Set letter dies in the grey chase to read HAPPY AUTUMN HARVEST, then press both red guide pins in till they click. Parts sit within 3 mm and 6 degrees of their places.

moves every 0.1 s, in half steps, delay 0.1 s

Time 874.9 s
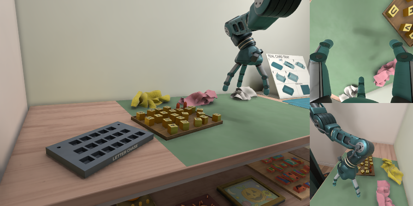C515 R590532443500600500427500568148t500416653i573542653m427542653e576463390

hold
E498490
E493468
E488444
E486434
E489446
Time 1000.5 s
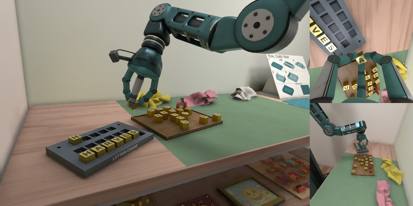C515 R485537391471593522515482597020t500481652i514508652m483510653e550487349

R474500477483536499500t499509496i493498497m512490493
R474500477482534498500t499509496i493498497m511490493
R476500479482536495500t499509496i493498497m511490493
R476498479483536496500t499509496i493498497m511490493
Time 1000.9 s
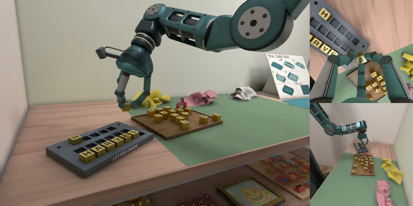C515 R480537386478596516539494592020t500481652i514508652m483510653e548487348

R476500479485538498500t499509496i493498497m511490493
R474500477487538498500t499509496i493498497m511489493
R474500477487538498500t499509496i493498497m511489493
R474500477489538497500t499509496i493498497m511489493
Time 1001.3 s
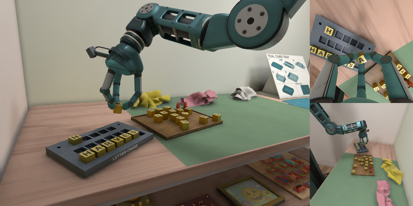C515 R475537381484598510562503578021t500481652i514508652m483510652e546486347

R474502477489538497500t499509496i493498497m511489493
R474502477490538495500t499509496i493498497m511489493
R474504477490540495500t499509496i493498497m511489493
R474504477492540494500t499509496i493499497m511489493
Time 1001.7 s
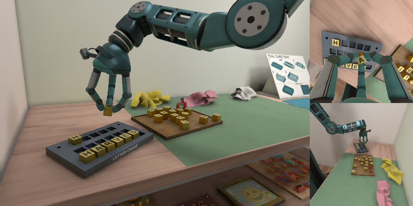C515 R470538377489599506581506558021t500481652i514508652m483510652e544486345

R474504477493540493500t499509496i493499497m511489493
R474506477495538494500t499509496i493499497m511489493
R474508477495538494500t499509496i493499497m511489493
R477510478495538494500t499509496i493499497m511489493
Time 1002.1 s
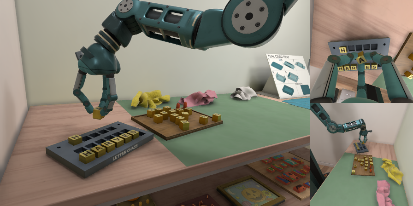C515 R464539372495600502595504532021t500481652i514508652m483510652e541485343

R476510479496538496500t499509496i493499497m511489493
R480518481499534496500t499509496i493499497m511489493
R481522482500526497500t499509496i493499497m511489493
R489524488499516499500t499509496i493499497m511489493
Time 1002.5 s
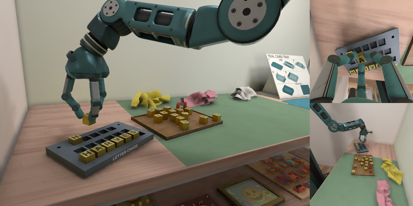C515 R460542368499600500600501506021t500481652i514508652m483510652e538484341

R495520494t499509496i493499498m511489494
R499514499t499509496i493499498m511489494
R500506500501500501500t499509496i493499498m511489494
R500502500t499509496i493499497m511489493
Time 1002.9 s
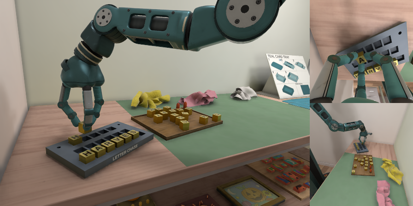C515 R458546366500600500600500499021t500481652i514508652m483510652e536484340

Rt499509496i493499497m511489493
Rt499509496i493499497m511489493
Rt499509496i493499497m511489493
Rt499509496i493499497m511489493
